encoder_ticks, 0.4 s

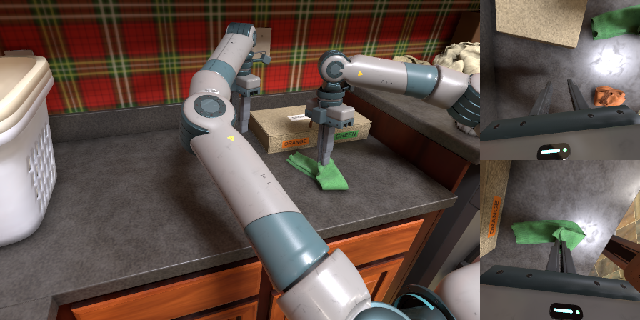R joints 113 0 -92 71 -63 100 -40, 575 90 69, -11 -5 -99, -92 -38 12, 4. L joints 115 29 -98 54 105 -105 -36, 736 311 110, 0 0 -100, -88 -47 0, 40. Torso joints 509. Base. Camera -70 442 524, 82 -14 -55, -15 -99 2
3335,2049,1006,2856,1336,3189,1592,4,3354,2381,930,2667,3245,849,1637,40,509,0,0,2048

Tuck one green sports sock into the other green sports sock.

3289,2005,984,2765,1307,3210,1483,0,3354,2382,930,2668,3245,849,1638,40,509,0,0,2048
